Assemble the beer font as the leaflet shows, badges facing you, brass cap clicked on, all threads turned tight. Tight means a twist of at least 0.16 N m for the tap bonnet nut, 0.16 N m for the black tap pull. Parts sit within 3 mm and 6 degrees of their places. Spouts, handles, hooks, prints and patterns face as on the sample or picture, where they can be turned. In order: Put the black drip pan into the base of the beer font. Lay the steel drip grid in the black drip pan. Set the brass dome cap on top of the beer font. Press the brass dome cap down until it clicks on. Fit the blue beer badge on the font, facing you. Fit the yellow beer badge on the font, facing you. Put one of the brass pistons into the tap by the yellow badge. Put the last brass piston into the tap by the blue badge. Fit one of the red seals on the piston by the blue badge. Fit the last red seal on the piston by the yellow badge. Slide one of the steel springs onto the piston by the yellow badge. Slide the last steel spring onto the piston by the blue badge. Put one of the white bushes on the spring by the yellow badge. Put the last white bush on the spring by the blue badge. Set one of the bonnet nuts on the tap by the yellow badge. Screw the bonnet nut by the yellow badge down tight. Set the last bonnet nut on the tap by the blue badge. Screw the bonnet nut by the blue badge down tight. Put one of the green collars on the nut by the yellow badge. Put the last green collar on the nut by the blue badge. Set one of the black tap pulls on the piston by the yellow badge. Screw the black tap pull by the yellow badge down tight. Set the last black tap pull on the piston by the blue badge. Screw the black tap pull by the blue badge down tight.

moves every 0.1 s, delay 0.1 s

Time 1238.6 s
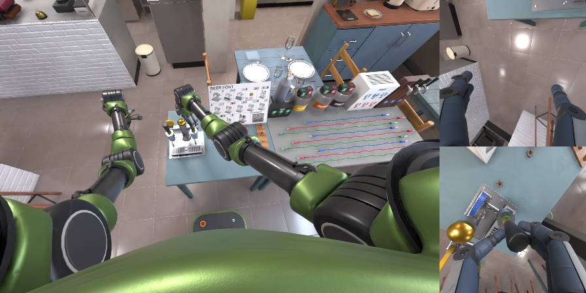C564 R462696383520596481569472433020t500480644i512517646m488518647e511618312 L375695385480588543504545411126t500575645i512426647m488426647e420633297 E494563

hold
hold
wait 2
R502497497
hold
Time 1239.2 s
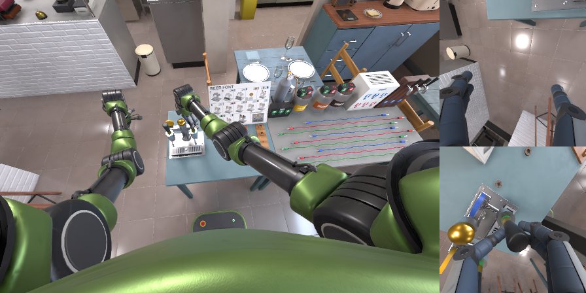C564 R462696383520596481569472433020t500480644i512517646m488518647e511618311 L375695385480588543504545411126t500575645i512426647m488426647e420633297 E494563

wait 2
Rt500511496i500492497m500489496
R502498498500499500500t500504499i500497499m500496499
Rt500499500i500501500m500501500
R502498498500496500500t500498500i500502500m500502500
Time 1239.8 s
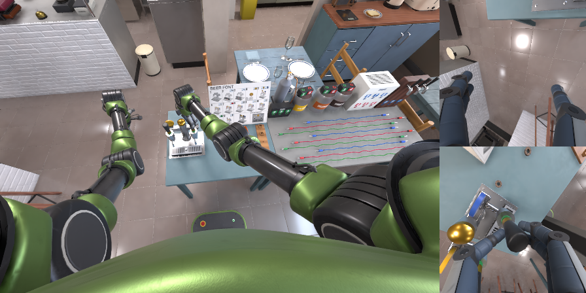C564 R462696382520596481569472433022t500479645i512518646m488519647e511619311 L375695385480588543504545411126t500575645i512426647m488426647e420633297 E494563

R501498498500486500500t500497500i500503500m500503500
R501498497500472500500t500497500i500504500m500504500
R501498496500454500500t500494500i500507500m500507500
R501499495500440500500t500496500
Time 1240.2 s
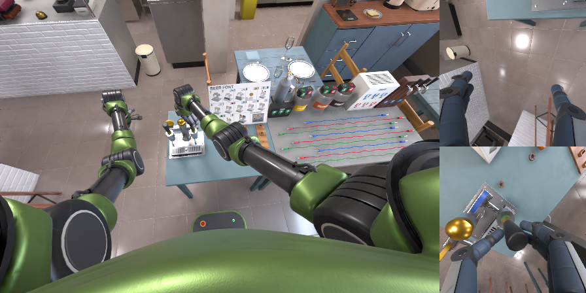C564 R461696382524596486582472449029t500476645i512521646m488523647e511619311 L375695385480588543504545411126t500575645i512426647m488426647e420633297 E494563

R501499495500431500500m500503500
R502499495500428500500
R502499496500428500500t500500501
R503499496500428500500
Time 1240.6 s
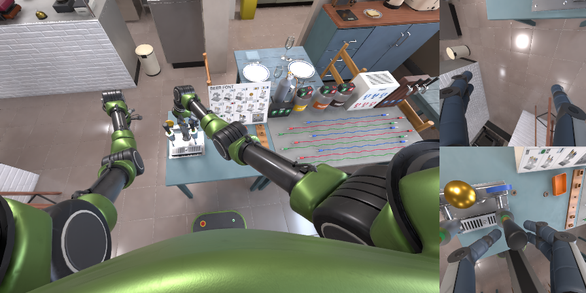C564 R462696382527596508593472525037t500472645i512526646m488527647e511618312 L375695385480588543504545411126t500575645i512426647m488426647e420633297 E494563

R503499496500428500500
R504498496500428500500
R504498497500428500500
R505498497500428499500
